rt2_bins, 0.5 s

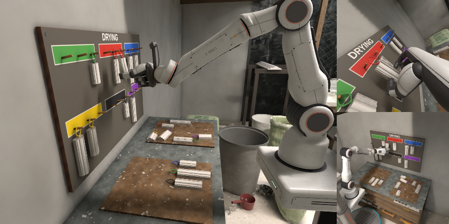R 782 -180 1244, 97 -14 -18, -14 -99 1, 25, tips 23 35 155, 24 98 156, 9 64 89, -14 61 80, -31 59 73. Base. Camera 490 741 1382, 9 -94 -32, -100 -9 -1

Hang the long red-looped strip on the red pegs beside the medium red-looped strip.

0 148 126 142 124 100 129 236 128 128 128 128 128 128 128 128 128 128 128 128 128 128 128 128 128 128
